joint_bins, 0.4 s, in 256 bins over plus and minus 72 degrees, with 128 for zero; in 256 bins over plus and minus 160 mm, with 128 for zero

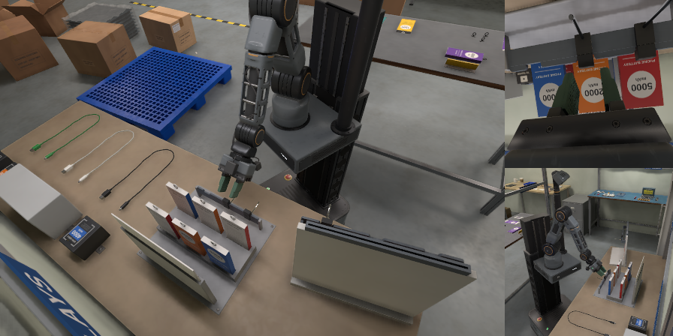R joints -28 17 141 4 -26 -3, 442 192 101, 68 32 -66, -43 90 -1, 33. Torso joints 521. Base. Camera 596 670 786, -29 -57 -77, -84 53 -7

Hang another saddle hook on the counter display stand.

129 129 127 127 129 129 89 128 128 128 128
